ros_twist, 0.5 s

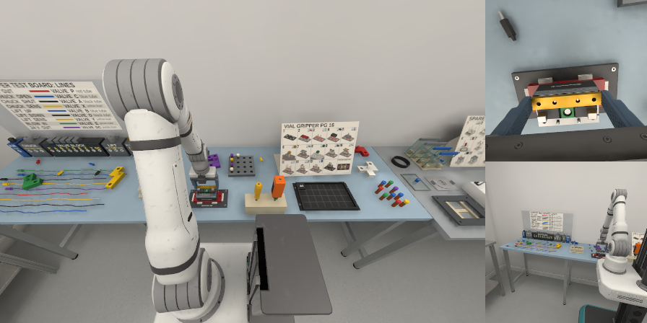R 100 -397 84, 0 0 -100, -100 0 0, 95. Base. Head -90 46. Camera -76 70 738, 0 -70 -72, -100 0 0

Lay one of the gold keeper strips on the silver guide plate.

twist: {linear: {x: 0.001, y: -0.001, z: -0.004}, angular: {x: 0.02, y: 0.00, z: 0.00}}
gripper: {position: 0.105}
cmd_vel: {linear: {x: 0.000, y: 0.000}, angular: {z: 0.000}}
head: {pan: 0.00, tilt: 0.00}
